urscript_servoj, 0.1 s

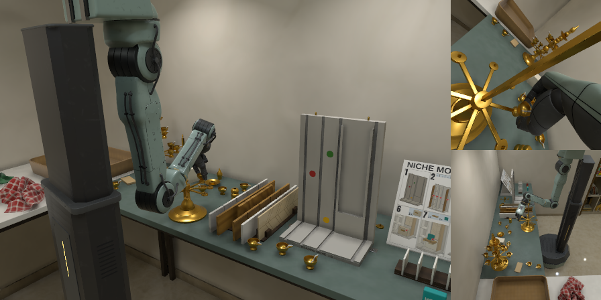R joints -22 -2 122 24 -87 -56, 461 239 947, 26 -4 -97, 20 98 1, 19, tips 20 30 148, 20 82 150, 8 54 76, -14 52 67. Torso joints 728. Base. Camera -402 -903 1484, 63 72 -29, 74 -67 -3
servoj([-0.3756, -0.0279, 2.1255, 0.4105, -1.5196, -0.9833])
rq_move(213)
set_thumb([0.020, 0.030, 0.148])
set_index([0.020, 0.082, 0.150])
set_middle([0.008, 0.054, 0.076])
set_ring([-0.014, 0.052, 0.067])
set_torso([0.728])
set_base([0.000, 0.000, 0.0000])

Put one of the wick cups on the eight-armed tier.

servoj([-0.3755, -0.0276, 2.1262, 0.4107, -1.5204, -0.9826])
rq_move(245)
set_thumb([0.020, 0.033, 0.148])
set_index([0.020, 0.078, 0.149])
